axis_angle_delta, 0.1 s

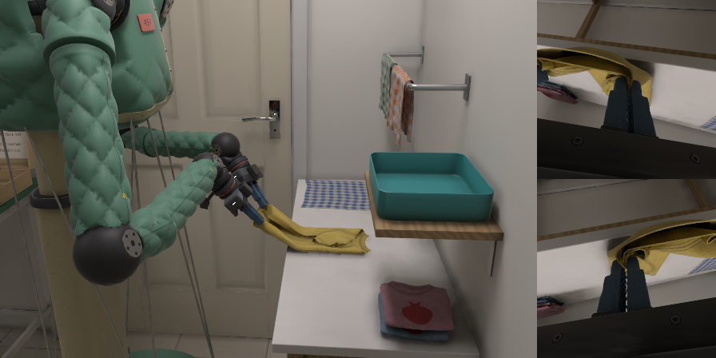R 412 -27 872, 61 18 -77, -19 98 8, 4. L 412 94 870, 57 -34 -75, 36 92 -14, 3. Base. Camera 585 -1347 1477, -10 93 -34, 99 10 -2

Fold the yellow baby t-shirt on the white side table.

right position: 2.1 -0.1 1.9; rotation: -0.08 1.00 0.00 3.1; gripper: 0.2
left position: 2.2 0.0 2.0; rotation: -0.06 1.00 0.03 3.3; gripper: 0.1
base: 0.0 0.0 0.0
